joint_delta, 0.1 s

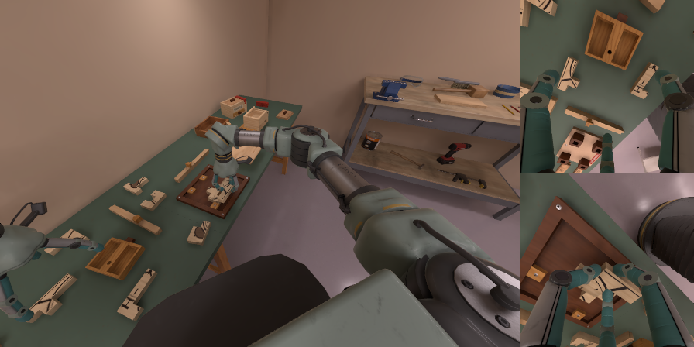R joints 81 18 -91 68 -127 102 53, 589 -101 64, -3 0 -100, -83 56 3, 28, tips 0 -19 147, 15 9 148, -25 15 147. L joints 105 68 -106 120 -118 103 -57, 404 350 171, 0 0 -100, 25 -97 0, 142, tips 0 82 147, 71 -41 147, -71 -41 147. Torso joints 347. Base. Camera 102 -31 605, 66 -28 -70, -39 -92 0

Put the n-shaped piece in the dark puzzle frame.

R491499499495498491501485t500508497i489494495m510494496 L500500500500500500500500 B500500500
